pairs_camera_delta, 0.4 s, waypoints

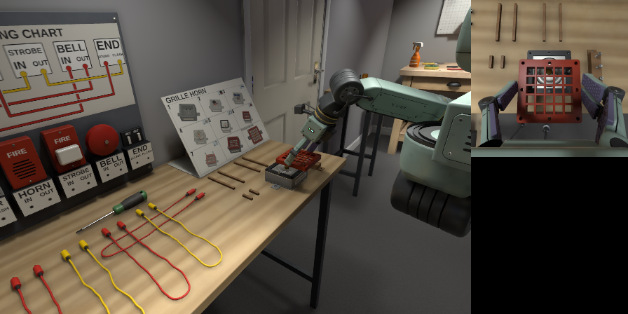R 191 -6 795, -31 67 68, 66 -36 66, 103. Base. Camera 449, -6 -90 -44

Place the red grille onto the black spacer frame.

position x=-25 y=+2 z=+25 grip=-10
